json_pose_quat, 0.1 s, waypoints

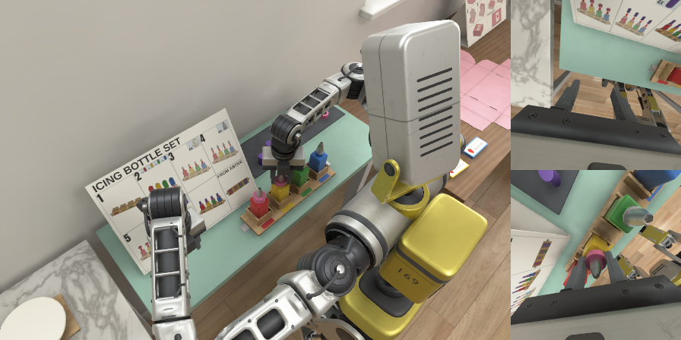R 342 15 119, 0 -1 -100, -71 -70 0, 34. L 320 370 193, 1 0 -100, -5 -100 0, 57. Base. Camera -37 497 947, 43 -43 -79, -70 -71 0
{"right": {"position": [0.342, 0.015, 0.119], "rotation": [0.003, 0.923, -0.385, 0.000], "gripper": 0.034}, "left": {"position": [0.320, 0.370, 0.193], "rotation": [0.002, -1.000, 0.024, -0.004], "gripper": 0.057}, "base": [0.000, 0.000, 0.000]}

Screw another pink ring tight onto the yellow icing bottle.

{"right": {"rotation": [-0.001, 0.732, -0.681, 0.001], "gripper": 0.029}, "left": {"rotation": [0.002, -1.000, 0.029, -0.002]}, "base": [0.000, 0.000, 0.001]}
